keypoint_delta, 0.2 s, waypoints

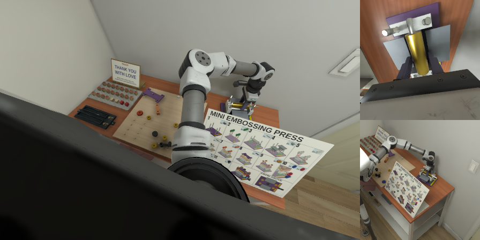R 371 555 482, 0 100 0, 13 0 99, 42. Base. Head 22 56. Camera 642, 0 83 56, 100 0 0

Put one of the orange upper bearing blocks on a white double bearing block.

R499483500500500500500500500 B500500500 E497499
